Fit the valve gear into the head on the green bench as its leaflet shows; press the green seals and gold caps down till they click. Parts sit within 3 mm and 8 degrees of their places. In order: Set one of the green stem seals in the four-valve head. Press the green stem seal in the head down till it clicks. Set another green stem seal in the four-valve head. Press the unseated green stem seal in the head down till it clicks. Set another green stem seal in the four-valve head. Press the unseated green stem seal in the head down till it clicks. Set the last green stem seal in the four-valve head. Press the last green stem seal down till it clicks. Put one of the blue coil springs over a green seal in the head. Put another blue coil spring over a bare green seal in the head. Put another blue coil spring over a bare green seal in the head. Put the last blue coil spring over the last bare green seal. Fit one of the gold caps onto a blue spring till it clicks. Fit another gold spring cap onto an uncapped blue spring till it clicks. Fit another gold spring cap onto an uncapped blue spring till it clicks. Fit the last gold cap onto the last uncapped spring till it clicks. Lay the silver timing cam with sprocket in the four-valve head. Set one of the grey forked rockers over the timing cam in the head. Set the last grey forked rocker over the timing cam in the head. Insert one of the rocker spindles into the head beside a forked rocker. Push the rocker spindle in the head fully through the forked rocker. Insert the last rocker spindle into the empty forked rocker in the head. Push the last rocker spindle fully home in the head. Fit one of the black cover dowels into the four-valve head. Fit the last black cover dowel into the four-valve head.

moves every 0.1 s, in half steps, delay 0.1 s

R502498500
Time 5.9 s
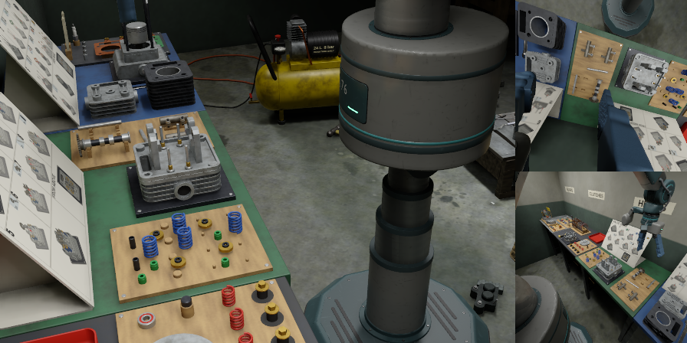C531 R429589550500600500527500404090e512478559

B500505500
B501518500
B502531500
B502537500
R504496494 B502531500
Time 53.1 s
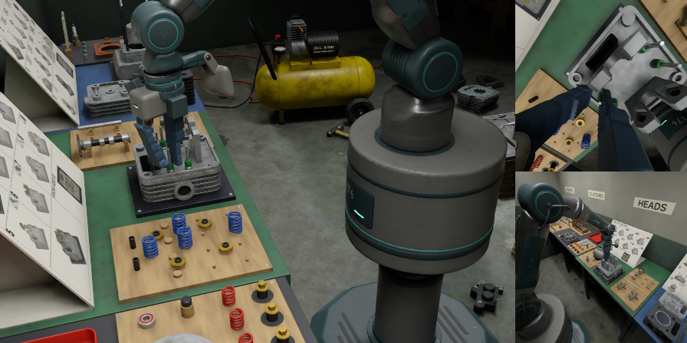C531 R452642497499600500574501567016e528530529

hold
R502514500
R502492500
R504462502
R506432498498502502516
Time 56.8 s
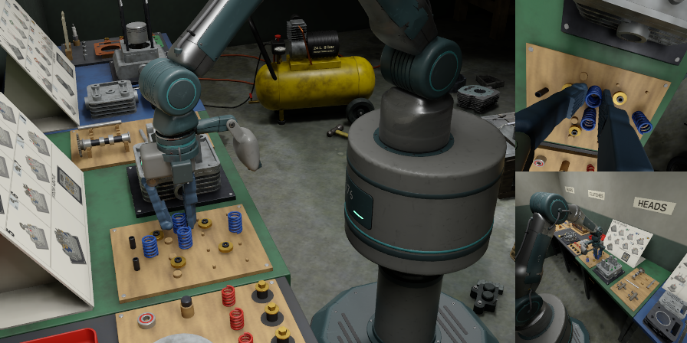C531 R460656467499600500597501525023e525538514

hold
hold
R502474502
R502446504
R500416508500504500500
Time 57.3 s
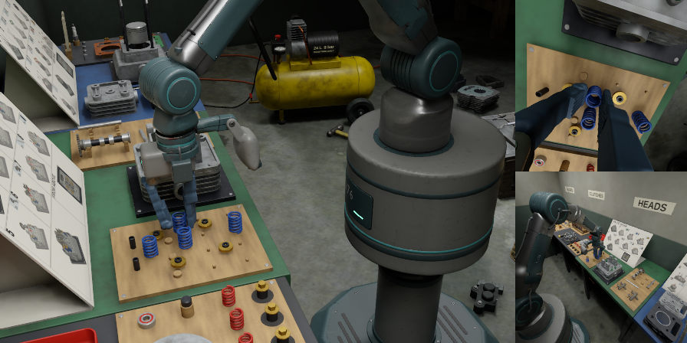C531 R460655467500600500597500525023e525537514

R497400516500510500500
R494396532500522500500
R491408548500532500500
R486434563500536500500
R482458573500536500500
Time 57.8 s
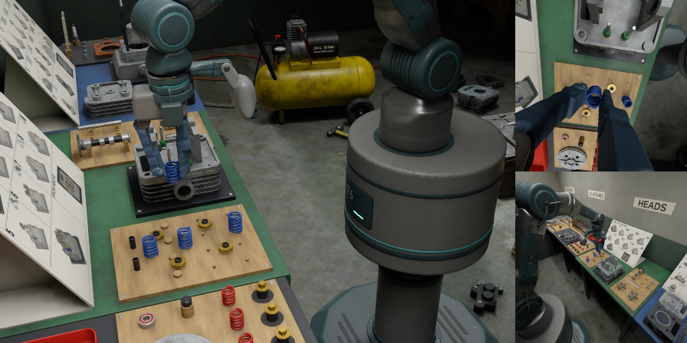C531 R458631473499600499600501510023e533530522

R482474579500538500500
R482480579502538500500
R482484577502538500500
R482484579500538500500
R481482583500538500500
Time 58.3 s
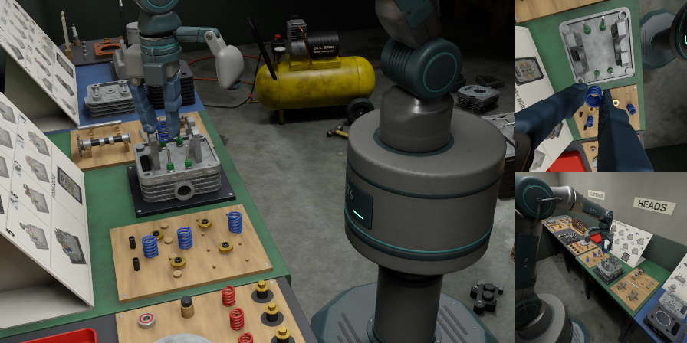C531 R453624493499600500597501475023e535526531

R479484589502536500500
R479502589502532500500
R482520581500528500500
R489532553500516500500
R495534522
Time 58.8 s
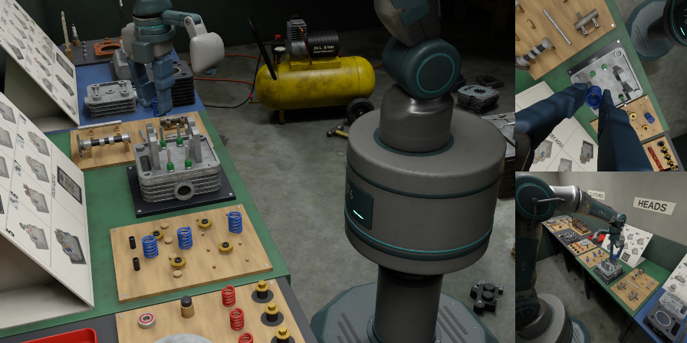C531 R447624516500600499584500446023e534525539

R502522504
hold
hold
hold
hold
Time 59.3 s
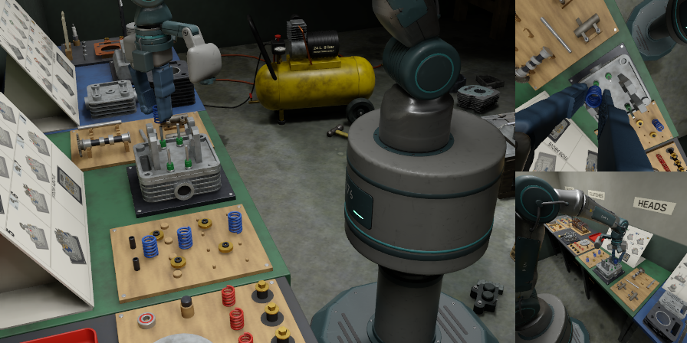C531 R446629519500600500583500445023e532526540

hold
R502498498
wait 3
R502508500
R500520500
R500534500
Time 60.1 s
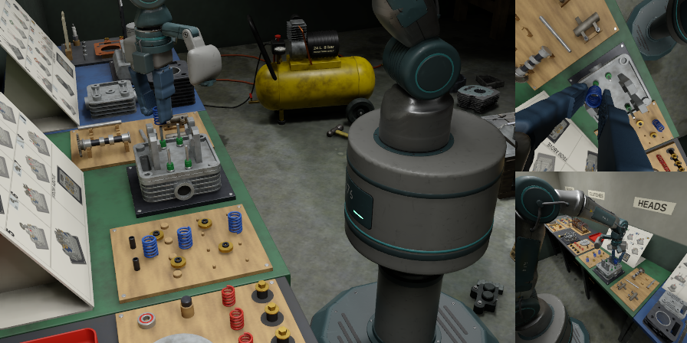C531 R446630518500600500583500445023e531526540

R502542500
R502538500
R502526500
R502520500
R502516500
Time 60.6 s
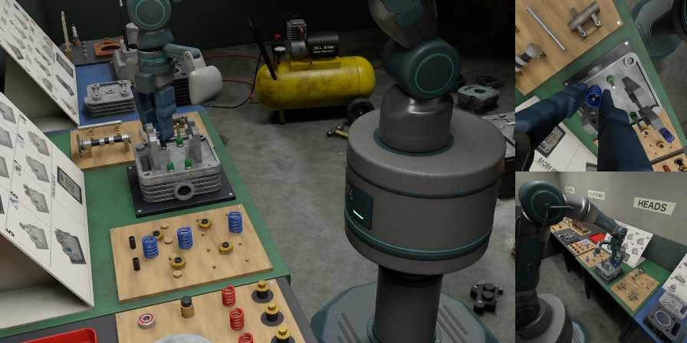C531 R446639518500600500583500445023e528529539

R502512500
R502508500500500500510
R502504500500500500505
hold
hold
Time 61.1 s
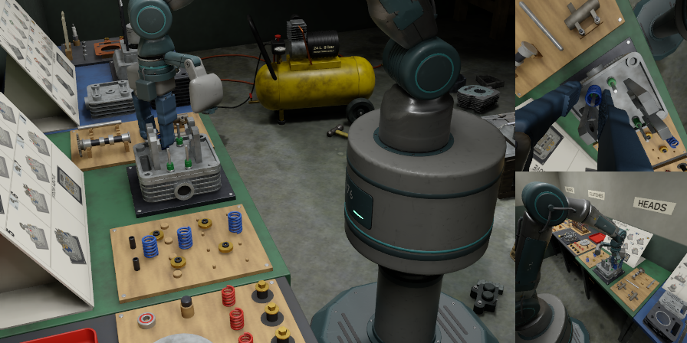C531 R446643518500600500583500445029e526529538

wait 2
R504488500
R504476500
R504454498
R506434494500500500504
R517424479
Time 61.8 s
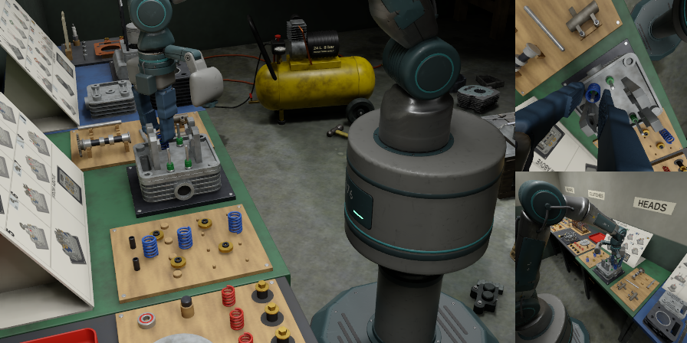C531 R446638518500600500583500445028e528528539

R530428462500498500500
R543458438500496500500
R554492423500494500500
R559514417500494498500
R561520417500494498500
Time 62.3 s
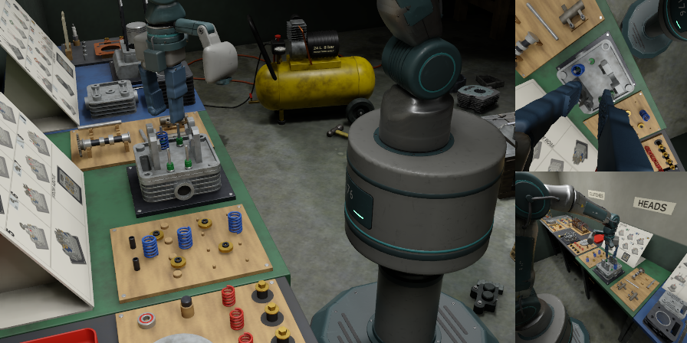C531 R455625506499600500585501447032e538524536

R561522417500494500500
R561522417498492500500
R561522417498492500500
R559522419498494500500
R559526419498494500500
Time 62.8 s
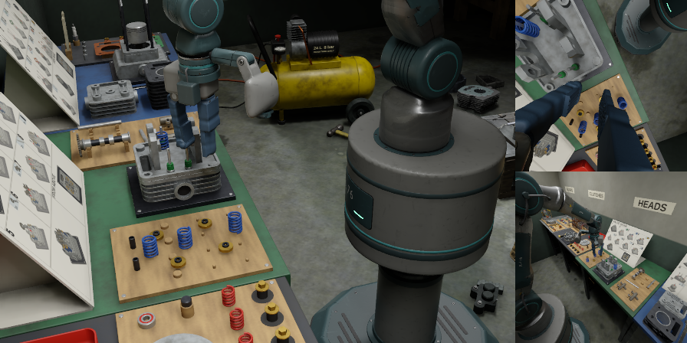C531 R471631484499600500588501452032e543523529

R554534425498494500500
R545550440
R532562460498498500500
R517556479498498500500
R506538494
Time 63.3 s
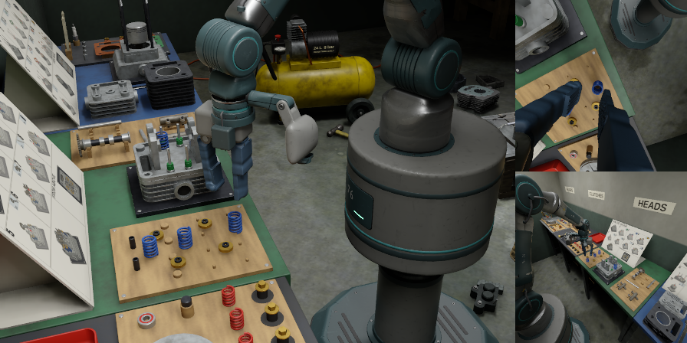C531 R484643466499600501590501456032e543526520

R502518502
hold
hold
hold
hold
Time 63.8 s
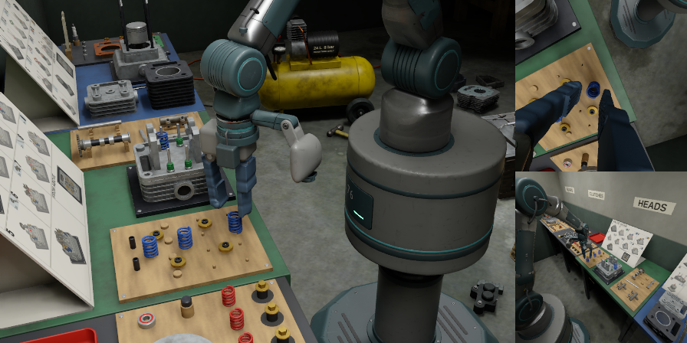C531 R485649465499600500590501456032e541527517

hold
hold
R500496504
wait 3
R502508502
R502520502
R500528502
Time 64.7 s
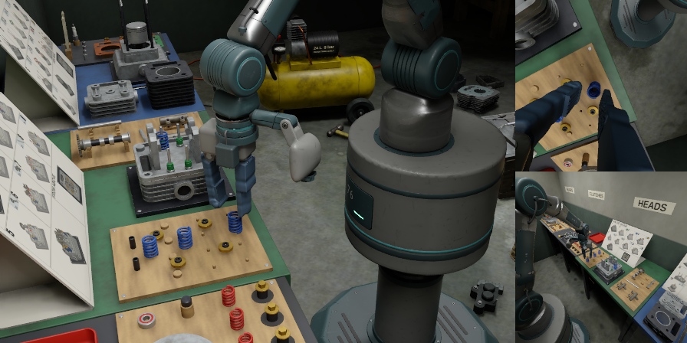C531 R484649465499600500590501456032e541527517

R500528502
R500522504
R502512504
R502504504
hold
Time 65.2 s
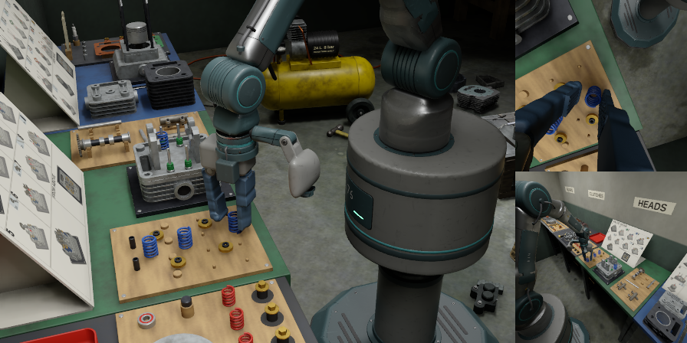C531 R484656465499600500590501456032e538530515

R500498502
R500498502500500500486
hold
hold
hold
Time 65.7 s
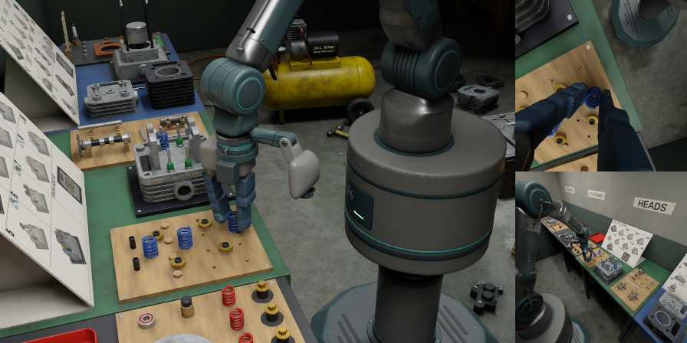C531 R484656465499600500590501456024e538530515

hold
R502496502500500500493
R502496502500500500504
hold
hold
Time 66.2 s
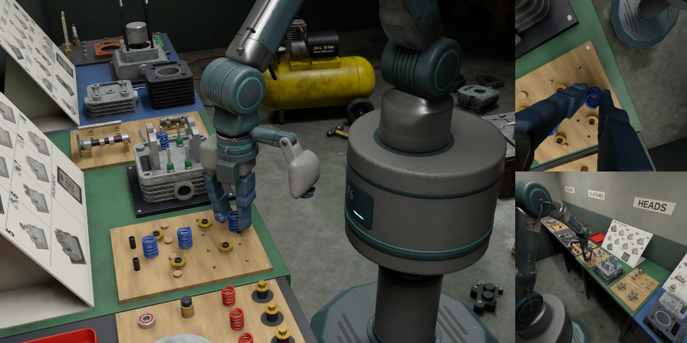C531 R484656465499600500590501456023e538530515

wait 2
R500476504
R498450508
R487428523500506500500
R474422541500512500500
R459430560500516500500
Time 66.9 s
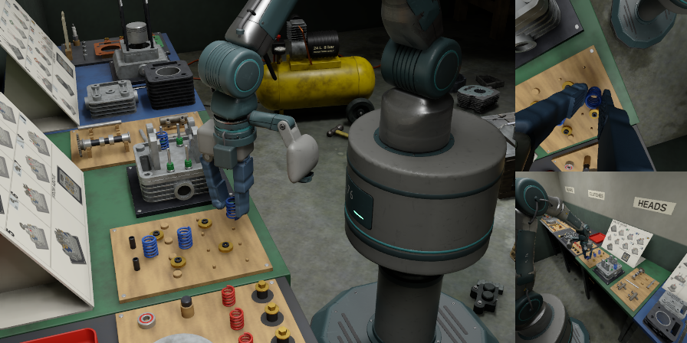C531 R483648467499600500589501455023e541527519

R450442575500520500500
R445452581500522500500
R445454581502522500500
R450458579502520500500
R452464571502516502500
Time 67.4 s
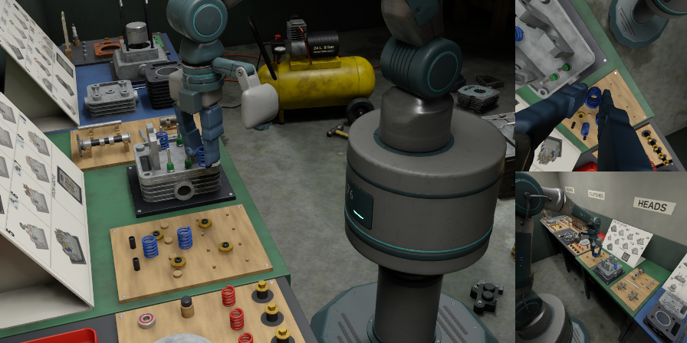C531 R469633486500600499580500440023e542523530

R465480554502510502500
R480494533
R493500514
R500498504
hold
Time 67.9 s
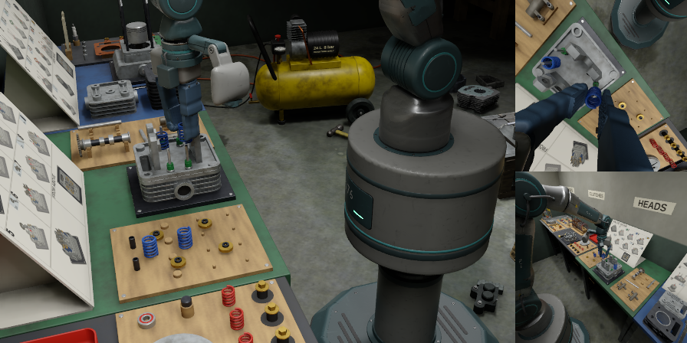C531 R461628498499600500575501433023e540523534

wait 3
R502498500
hold
R502498500
R502498500
hold
R502500500
R502508502498500498500
R502518502
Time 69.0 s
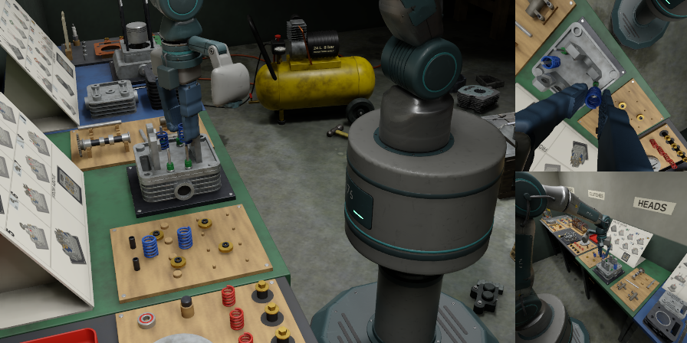C531 R461629497499600500575501434023e540523534

R500534502
R500542502
R502538502
R502528502
R502522502
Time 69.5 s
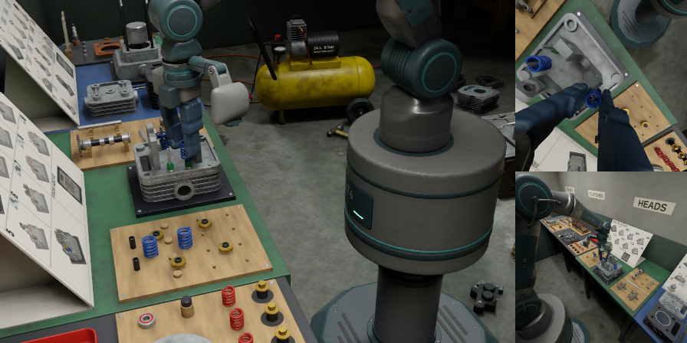C531 R461638498500600500575499434023e536525532

R502518500
R502512500
R502508500500500500510
R502504502500500500506
hold
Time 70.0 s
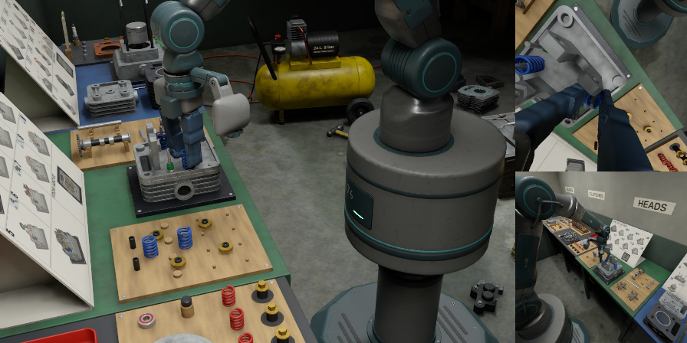C531 R461643498500600500575499434024e534526531

hold
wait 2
R502488500
R504474498
R504452494
R503440484500502500503
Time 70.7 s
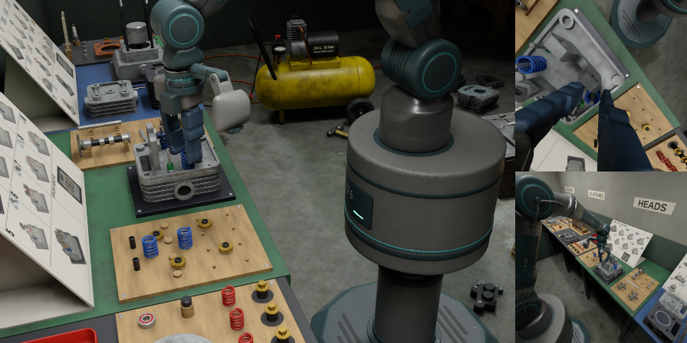C531 R461640497500600500575499434029e535526532

R501462452
R499496416500502500500
R498524400500504500500
R500532398500506500500
R502536400500506502500
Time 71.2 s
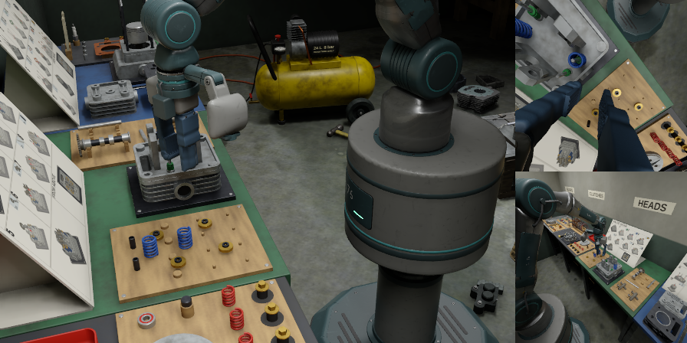C531 R461636479500600500573500431032e534528526

R501536402498506502500
R501536408
R501534418498502500500
R499530442
R500524466498502502500
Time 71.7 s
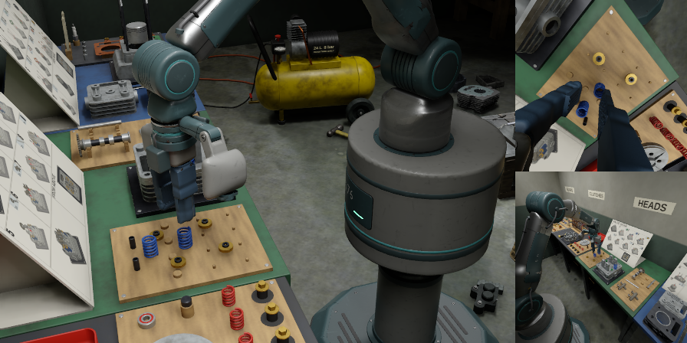C531 R461646455500600501570500429032e527537511

R501512488
hold
hold
hold
hold
hold
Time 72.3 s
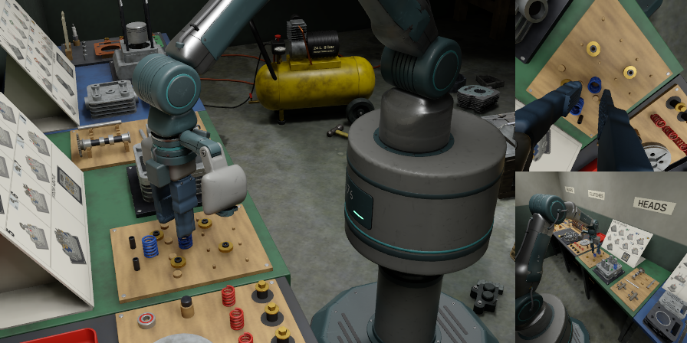C531 R461649452499600500570500428032e526540507

hold
R500496502
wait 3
R502508504
R502518504
R500526504
R500526504
R500522504
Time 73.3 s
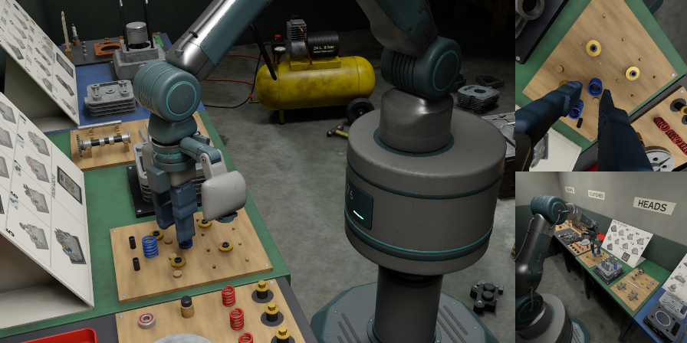C531 R461652452499600500570500428032e525541507

R502512504
R502504504
R500498502500500500500
hold
R502496502500500500486
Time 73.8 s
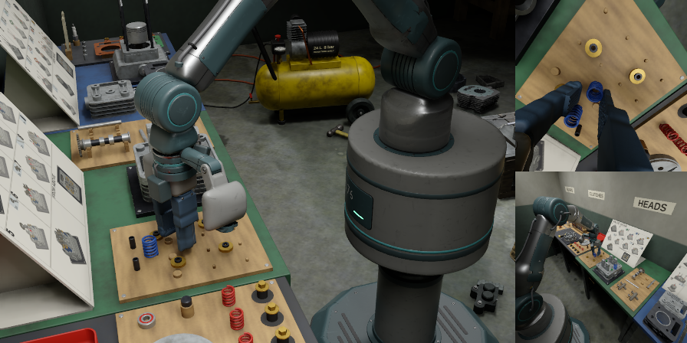C531 R461656453499600500570500428032e524542506

hold
R502498502
hold
hold
hold
